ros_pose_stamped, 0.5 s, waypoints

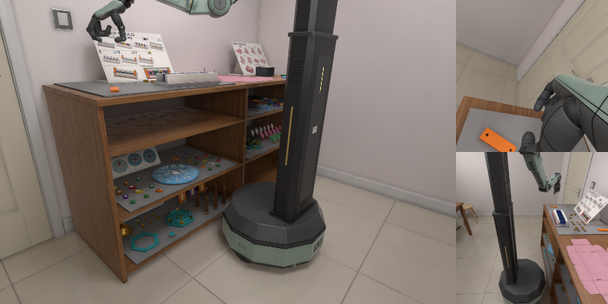R 447 647 1077, 0 0 -100, 42 91 0, 27, tips 22 25 129, 22 88 130, 8 52 90, -13 48 80. Base. Camera -679 1173 1045, 62 -70 -35, -74 -67 2
pose: {position: {x: 0.4466, y: 0.6473, z: 1.0767}, orientation: {x: -0.215, y: -0.977, z: -0.001, w: 0.001}}
gripper: {position: 0.0267}
thumb: {thumb_x: 0.0218, thumb_y: 0.0245, thumb_z: 0.1285}
index: {index_x: 0.0222, index_y: 0.0882, index_z: 0.1300}
middle: {middle_x: 0.0079, middle_y: 0.0523, middle_z: 0.0896}
ring: {ring_x: -0.0133, ring_y: 0.0483, ring_z: 0.0800}
base: {forward: 0.0000, left: 0.0000, turn_left: 0.000}

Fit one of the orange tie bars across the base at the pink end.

pose: {position: {x: 0.4464, y: 0.6465, z: 0.9539}, orientation: {x: -0.215, y: -0.977, z: 0.000, w: 0.001}}
gripper: {position: 0.0271}
thumb: {thumb_x: 0.0218, thumb_y: 0.0240, thumb_z: 0.1289}
index: {index_x: 0.0222, index_y: 0.0886, index_z: 0.1301}
middle: {middle_x: 0.0080, middle_y: 0.0523, middle_z: 0.0899}
ring: {ring_x: -0.0133, ring_y: 0.0483, ring_z: 0.0801}
